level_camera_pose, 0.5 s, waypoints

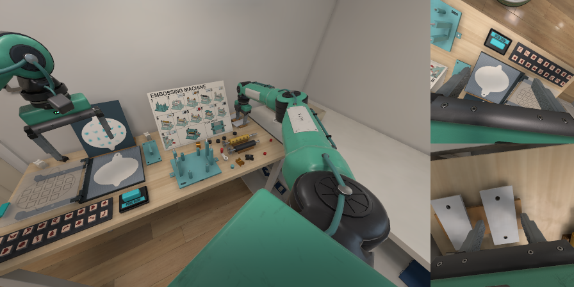R 167 538 839, 0 100 0, 50 0 -87, 64. L -348 270 305, 0 100 0, -72 0 -69, 110. Base. Camera 571, 0 66 75, 100 0 0
R542634460500600500550500413064 L413568326500600500428500431110 B500500500

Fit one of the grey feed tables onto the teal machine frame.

R542636460500600500549500413064 L413568326500600500427500431110
